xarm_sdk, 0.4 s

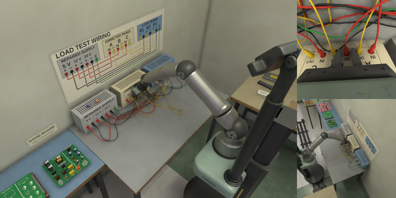R 740 22 861, 49 0 -87, 0 100 0, 26. Base. Camera -112 799 1868, 51 -54 -67, -73 -68 -1
arm.set_servo_cartesian([740.4, 22.3, 860.6, 179.9, 29.1, 179.9])
arm.set_gripper_position(203)
base.move(0.0, 0.0, 0.0)

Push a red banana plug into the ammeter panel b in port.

arm.set_servo_cartesian([711.1, 17.4, 897.7, 180.0, 29.8, 179.9])
base.move(0.0, 0.1, 0.0)
